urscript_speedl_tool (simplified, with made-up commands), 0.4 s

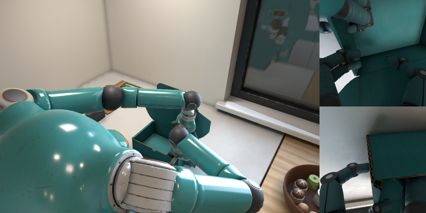R 103 829 800, 13 92 38, -83 -10 55, 10, tips 0 -13 126, 12 14 130, -12 13 129. L 100 768 872, -10 98 17, -67 -19 72, 42, tips 0 31 130, 12 -29 130, -12 -29 130. Base. Camera 847, 0 56 83, 100 -1 0

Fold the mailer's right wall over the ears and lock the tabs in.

right: speedl(in_tool([0.000, 0.000, 0.000, 0.00, 0.00, 0.00]), a=5)
right: rq_move(255)
right: set_thumb([0.000, 0.003, 0.000])
right: set_index([0.000, -0.004, -0.001])
right: set_middle([0.000, -0.003, -0.001])
left: speedl(in_tool([0.001, 0.000, 0.020, 0.00, 0.00, 0.00]), a=5)
left: rq_move(168)
left: set_thumb([0.000, 0.000, 0.000])
left: set_index([0.000, 0.000, 0.000])
left: set_middle([0.000, 0.000, 0.000])
set_base([0.000, 0.000, 0.000])
